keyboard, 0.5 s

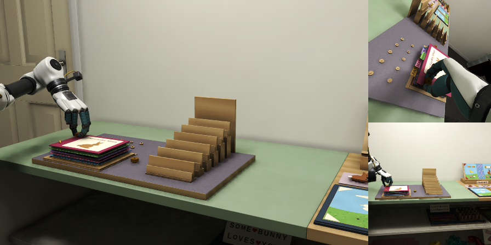R -345 322 1270, 0 100 0, 81 0 -58, 16, tips 14 31 124, 24 61 125, 6 63 125, -10 43 56, -22 42 51. Base. Camera 400, 0 23 97, 100 1 0

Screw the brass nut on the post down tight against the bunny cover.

> r1 q5 x14 thumb -4 -9 3 index 1 3 1 middle 1 4 1
